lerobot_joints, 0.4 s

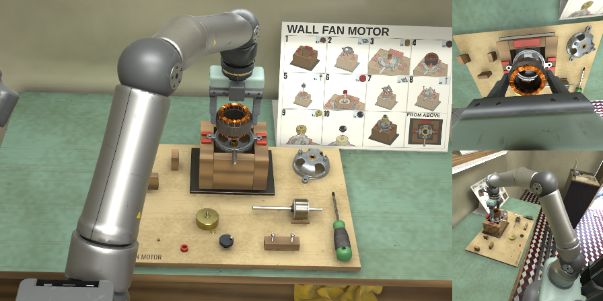R joints 19 33 -7 81 4 66 -27, 571 -234 181, 0 0 -100, 0 -100 0, 78. Torso joints 467. Base. Camera -701 -164 1191, 76 -3 -65, -1 -100 4
{"j1.pos": 19.1, "j2.pos": 32.8, "j3.pos": -7.1, "j4.pos": 81.4, "j5.pos": 4.3, "j6.pos": 66.4, "j7.pos": -27.0, "grip.pos": 71, "t1.pos": 467.0, "forward.pos": 0.0, "left.pos": 0.0, "turn_left.pos": 0.0}

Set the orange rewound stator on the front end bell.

{"j1.pos": 19.3, "j2.pos": 34.1, "j3.pos": -7.0, "j4.pos": 81.2, "j5.pos": 4.4, "j6.pos": 65.1, "j7.pos": -27.2, "grip.pos": 61, "t1.pos": 467.3, "forward.pos": 0.0, "left.pos": 0.2, "turn_left.pos": 0.0}
